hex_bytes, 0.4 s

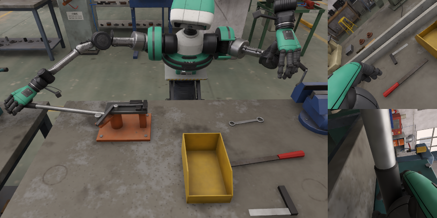R -720 656 779, -69 71 -13, -9 -26 -96, 20, tips 16 29 124, 21 64 125, 4 65 125, -12 65 122, -27 67 109. L 422 380 710, 0 100 -1, -2 1 100, 96, tips 15 12 123, 21 -106 124, 4 -106 125, -13 -107 122, -28 -104 102. Camera 707, 0 64 77, 100 0 0

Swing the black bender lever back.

809804801800800800F1A8008008008008008008008008008008008008008008007FF801800800800800000800800800800800800800800800800800800800800800
